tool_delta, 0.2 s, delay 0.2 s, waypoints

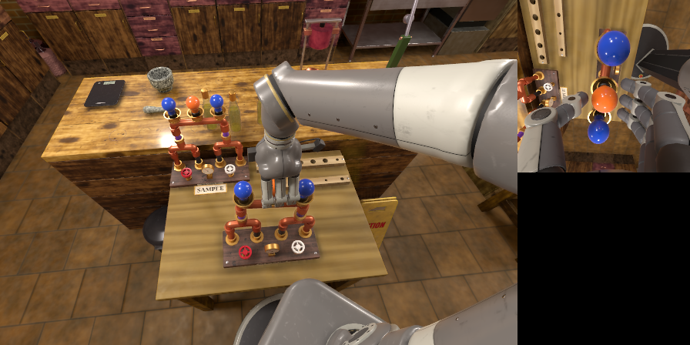R 41 523 321, 0 100 0, 14 0 -99, 55, tips 0 -39 176, 30 37 178, 0 38 178, -30 38 178. Base. Head 32 55. Camera 922, 0 82 57, 100 0 0

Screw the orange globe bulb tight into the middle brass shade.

R498502500500500500490t500504500i500492500m500495500r500490500 B500500500 E499500
